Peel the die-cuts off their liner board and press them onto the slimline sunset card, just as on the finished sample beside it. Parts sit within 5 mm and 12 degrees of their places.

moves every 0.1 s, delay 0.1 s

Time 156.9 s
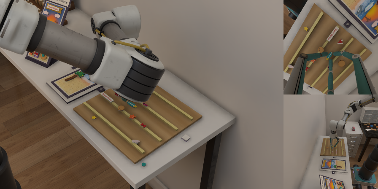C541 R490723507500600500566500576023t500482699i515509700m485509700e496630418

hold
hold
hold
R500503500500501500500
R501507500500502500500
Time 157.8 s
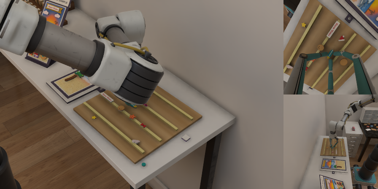C541 R492727506500600500568500574023t500482699i515509700m485509700e495631418

hold
R499503500
hold
hold
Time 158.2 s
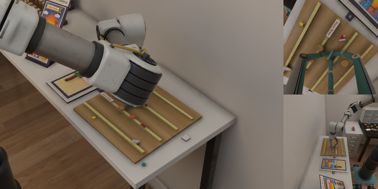C541 R493729506500600500568500573023t500482699i515509700m485508700e494632418

Rt500502500i497499500m503499500
Rt500504500i495498500m505498500
Rt500504500
Rt500504500i496497500m505497500
Rt500499500i496497500m505497500
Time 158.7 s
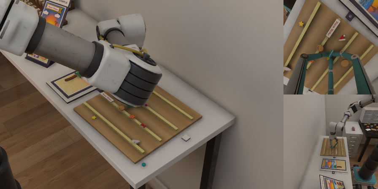C541 R493729506500600500568500573015t500485699i511507700m488507700e494632418

Rt500501500i499499499m502499499
Rt500505498i494496497m506496497
R498500500t500507498i494496497m506496497
hold
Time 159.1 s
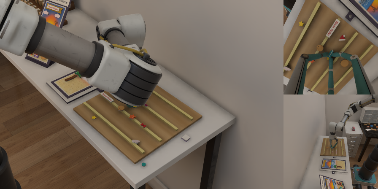C541 R493728506500600500568500573009t500487699i508506698m492506698e494632418

hold
hold
Ri497496499
R498498500
R498493500
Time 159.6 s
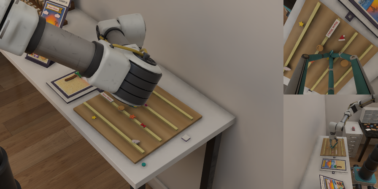C541 R493728506500600500568500573005t500490698i506506698m493506698e494632418

R495488502500497500500
R490483505500493500500
R478483512500484500500
R463485521500474500500e501493522
